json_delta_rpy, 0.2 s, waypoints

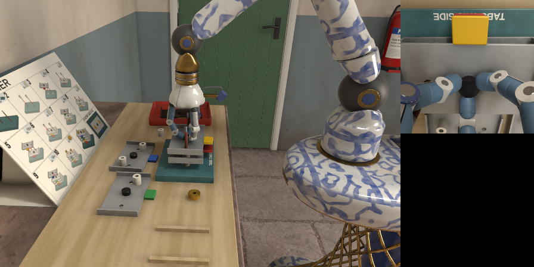R 498 -3 98, 0 0 -100, 50 87 0, 16, tips 0 -15 146, 15 9 146, -13 8 146. Base. Camera 440 758 487, 3 -89 -45, -100 -4 2

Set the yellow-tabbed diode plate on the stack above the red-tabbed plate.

{"arm": {"position": {"x": 0.2, "y": 0.2, "z": 27.3}, "rotation": {"roll": 0.1, "pitch": 0.0, "yaw": 0.3}, "grip": 0.23, "thumb": {"thumb_x": 0.0, "thumb_y": -10.2, "thumb_z": 0.0}, "index": {"index_x": 8.2, "index_y": 4.4, "index_z": 0.1}, "middle": {"middle_x": -8.4, "middle_y": 4.8, "middle_z": -0.1}}, "base": {"forward": 0.5, "left": -0.5, "turn_left": 0.0}}
